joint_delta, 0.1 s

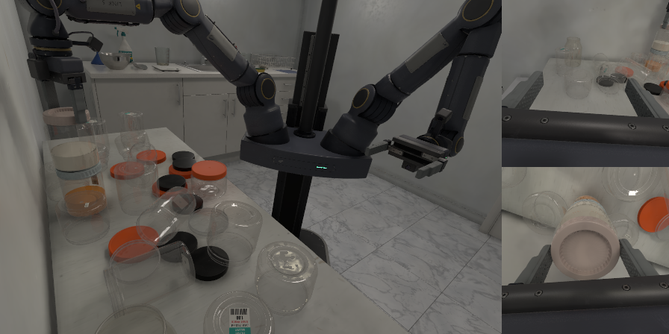R joints 35 37 7 44 158 -88 168, 496 -569 257, 0 0 -100, 33 95 0, 87. L joints 18 27 -14 133 98 74 9, 434 166 230, 67 -74 -7, -74 -67 0, 110. Torso joints 488. Camera 1009 -85 449, -89 -10 -44, -16 98 9

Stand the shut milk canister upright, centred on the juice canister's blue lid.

R502499501504503505500523 L501498499501498500501500
